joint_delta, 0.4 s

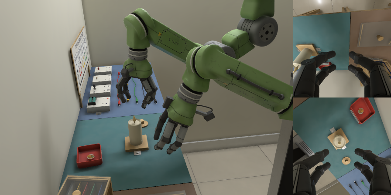R joints -12 -10 62 72 103 165 148, 497 -120 166, 10 -1 -99, 84 -53 9, 59, tips 18 -38 146, 18 37 146, -18 38 146, -18 -38 146. L joints -21 -45 69 92 138 111 67, 441 86 130, 42 -5 -91, 12 99 0, 30, tips 18 23 146, 18 -23 147, -18 -22 147, -18 23 147. Torso joints 730. Base. Camera 540 681 569, -9 -89 -44, -99 12 -5

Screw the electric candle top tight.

R616356426783653323517501t500500500i500500500m500500500r500500500 L501501503498498504497501t500500500i500500500m500500500r500500500 T498 B500500500
